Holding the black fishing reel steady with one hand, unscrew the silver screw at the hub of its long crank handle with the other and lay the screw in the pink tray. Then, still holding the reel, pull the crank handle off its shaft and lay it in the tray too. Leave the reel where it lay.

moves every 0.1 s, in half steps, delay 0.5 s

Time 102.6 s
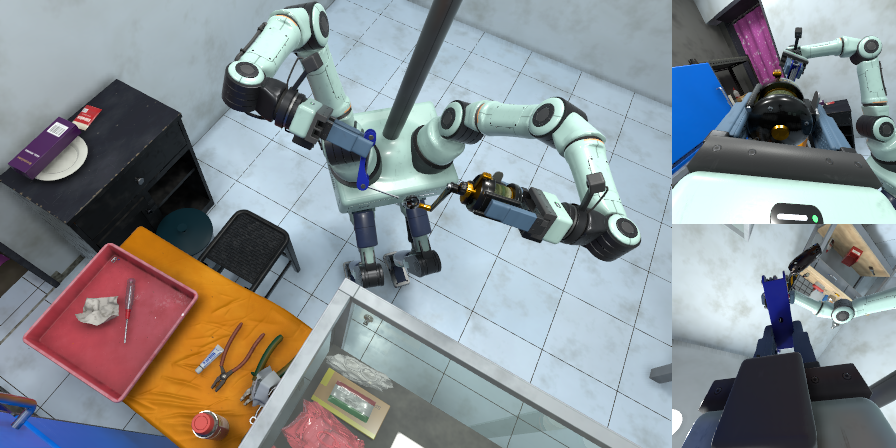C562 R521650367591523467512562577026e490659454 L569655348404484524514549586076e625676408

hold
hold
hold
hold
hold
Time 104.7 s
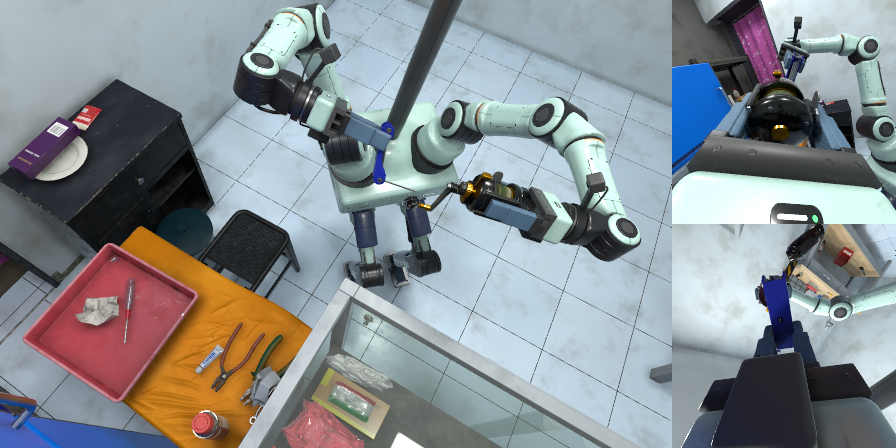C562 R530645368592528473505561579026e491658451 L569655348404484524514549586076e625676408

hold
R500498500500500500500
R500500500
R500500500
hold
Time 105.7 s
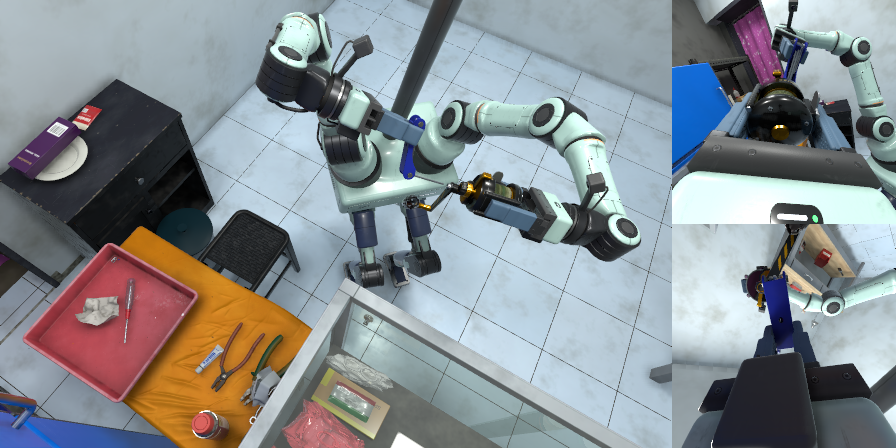C562 R539641367592535484492557581026e492657441 L569655348404484524514549586076e625676408

R512500499
R510502498
R510500498
R510502498
R510500498
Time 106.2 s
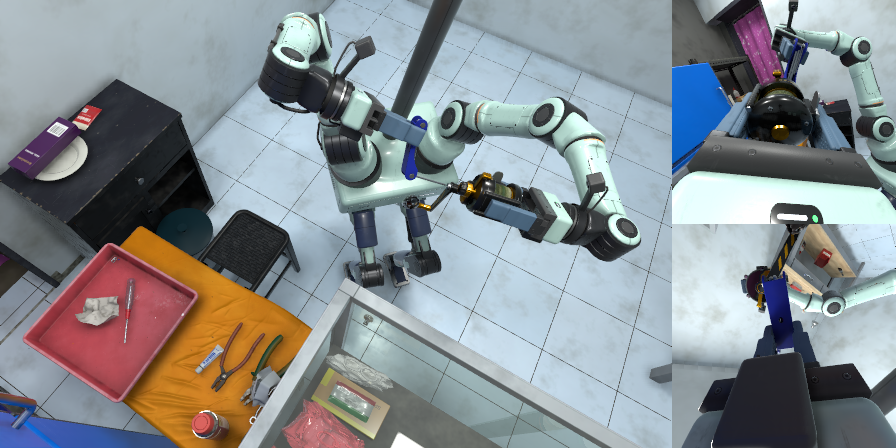C562 R540641367592535484492558581026e492657441 L569655348404484524514549586076e625676408

hold
R507500499
hold
hold
hold
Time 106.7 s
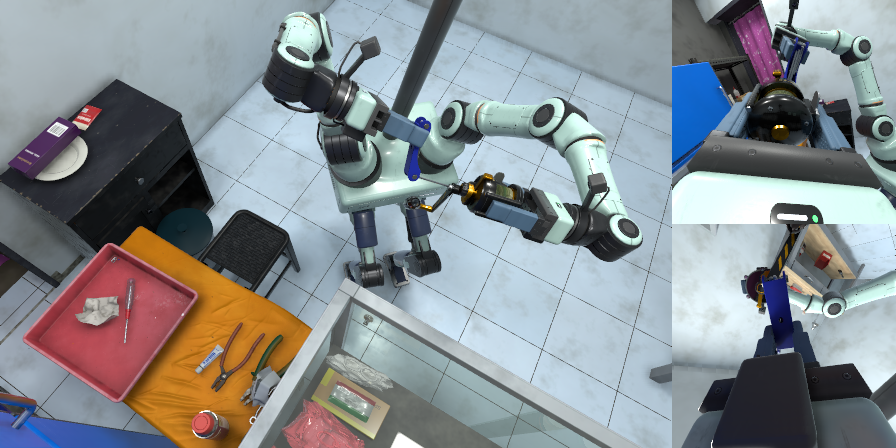C562 R542641366592537483492557582026e492657441 L570656348404485524514549586076e626677408

hold
R504498502
R499498502
R500498500
R501496498
hold
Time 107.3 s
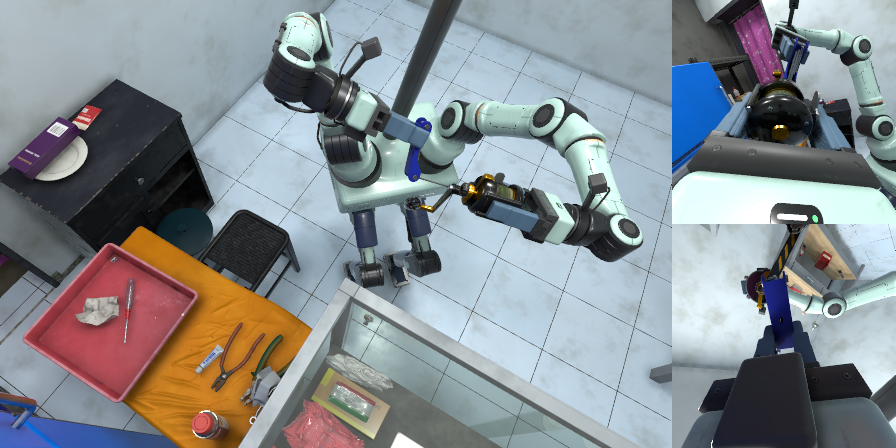C562 R542641366591537483492557582026e492657441 L570656348404485524514549586076e626677408

R502496496
R502496496
R503496495
hold
R502498496
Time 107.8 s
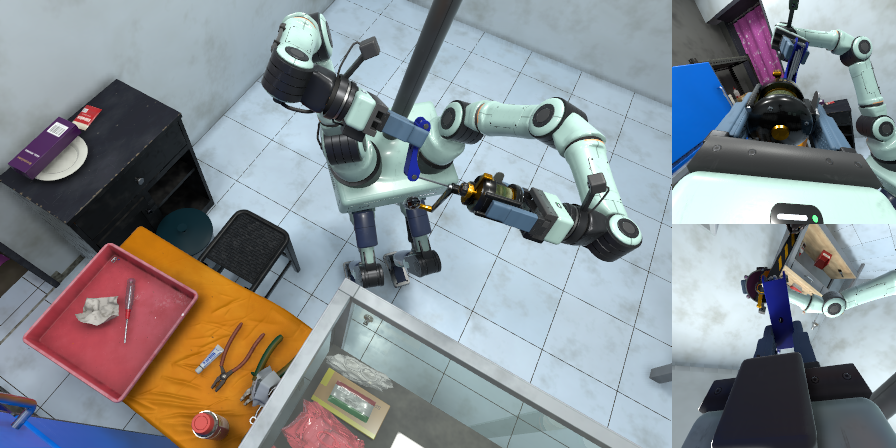C562 R541641366592536484492557582026e492657441 L569655348404485524514549586076e626677408

R500498496
R500496496
hold
R500496496
R500496496
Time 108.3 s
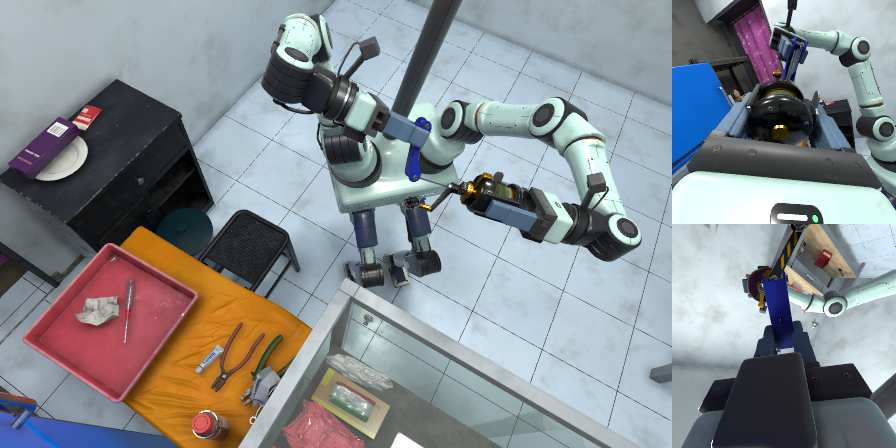C562 R542640366592536484492557581026e492657440 L569655348404485524514549586076e625677408

hold
R502500501495508493500e508498529
R503504508493516488500
R505508513490522484500
R506510514490522484500
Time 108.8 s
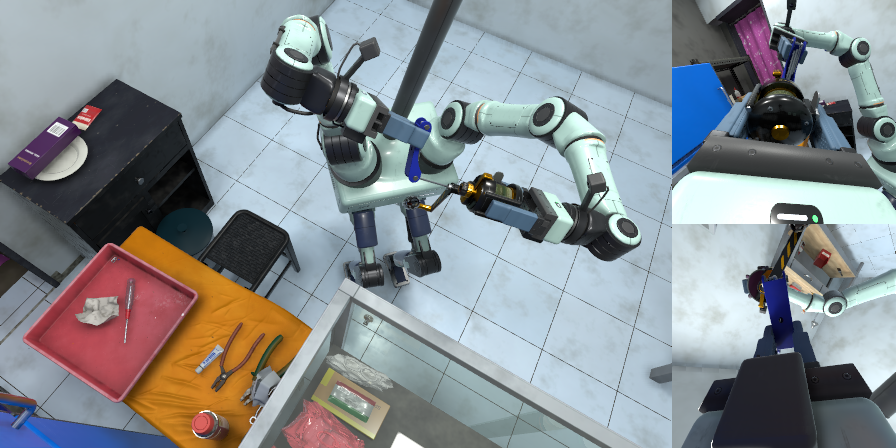C562 R542640365592536485491557582026e492657439 L569655348404484524513549586076e626676408

R505510512490520484500
R506508510493516488500
R505506507494510490500 L496498503
R505506507
hold
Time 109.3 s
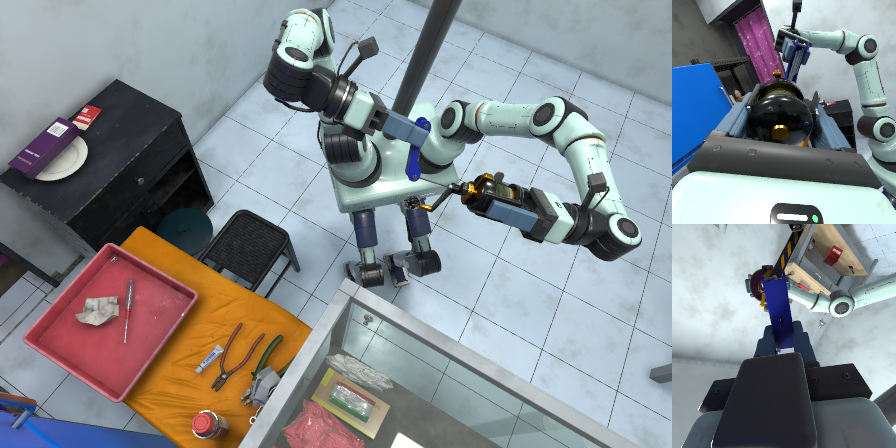C562 R542641366592531477501559581026e493657445 L569655348404484524513549586076e626676408

hold
hold
hold
hold
hold
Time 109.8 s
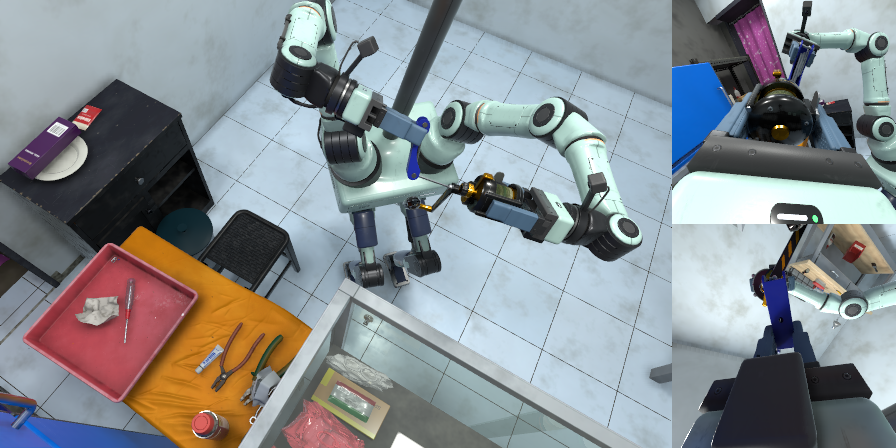C562 R542643368591524467512562578026e495658456 L570655348404485524514549586076e626676408

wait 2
R506506505485496504500
R506514510470494507500
R506520514457492510500
R505522516453490510500
R504524515453488510500
R503524513453488510500
R503524513452488512500
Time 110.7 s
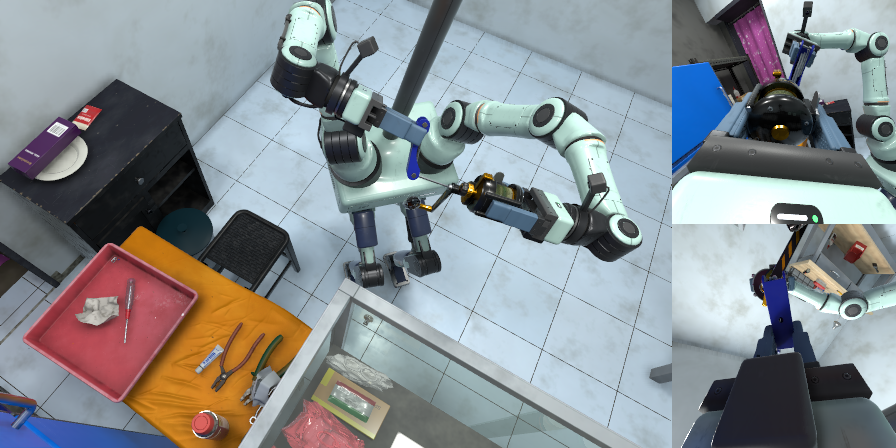C562 R542643369591524467512563577026e495658457 L570655348404485524514549586076e625677408

R504524511452490512500
R503526508452490512500
R501526507452490512500
R500528504452488512500
R500528504452488512500
